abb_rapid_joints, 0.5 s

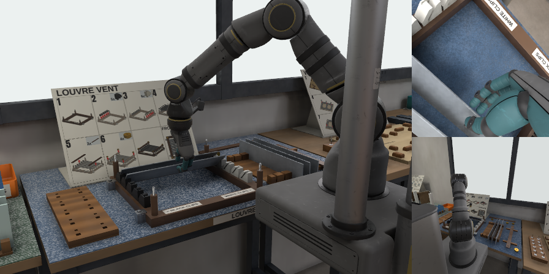R joints -37 31 -1 97 -3 48 -140, 450 236 72, 66 -3 -75, -75 3 -66, 13, tips 12 27 104, 20 52 105, 5 53 105. Torso joints 522. Base. Camera -467 687 421, 83 -49 -26, -51 -86 -1
MoveAbsJ [-36.7,31.0,-1.1,97.5,-2.6,48.5,-140.1], vmax, fine, tool0;
g_MoveTo 12.7;
Set_thumb [12.3,26.9,104.3];
Set_index [19.8,51.9,105.0];
Set_middle [5.5,52.6,105.2];
Set_torso [521.8];
Set_base [0.0,0.0,0.0];

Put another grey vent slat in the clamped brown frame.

MoveAbsJ [-27.1,21.1,-1.9,101.4,11.0,57.2,-136.0], vmax, fine, tool0;
g_MoveTo 13.1;
Set_thumb [12.3,26.7,104.3];
Set_index [19.8,52.0,105.0];
Set_middle [5.0,52.6,105.2];
Set_base [0.0,-0.1,0.0];
